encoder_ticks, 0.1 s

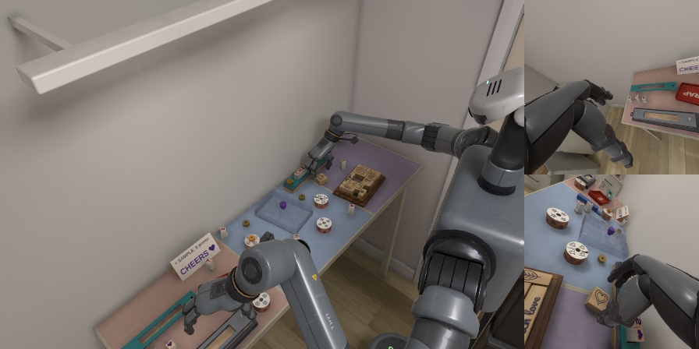R joints 30 53 -23 73 89 -68 -59, 609 -359 64, 1 0 -100, 48 88 0, 57, tips 16 10 124, 27 83 125, 6 83 125, -13 40 66. L joints -8 67 32 133 56 -101 50, 438 456 362, 0 0 -100, -87 -50 0, 96, tips 17 13 122, 29 -106 123, 6 -107 125, -18 -107 121. Torso joints 720. Base. Camera 108 711 1077, 45 -60 -66, -84 -54 -8
2388,2648,1784,2881,3066,1269,1376,57,16,10,124,27,83,125,6,83,125,-13,40,66,1958,2814,2416,3566,2683,896,2615,96,17,13,122,29,-106,123,6,-107,125,-18,-107,121,720,0,0,2048

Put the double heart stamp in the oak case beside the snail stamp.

2385,2640,1780,2875,3061,1277,1371,54,16,12,124,27,81,125,6,80,125,-13,41,66,1959,2815,2416,3567,2683,895,2616,96,17,13,122,29,-106,123,6,-107,125,-18,-107,121,720,0,0,2048
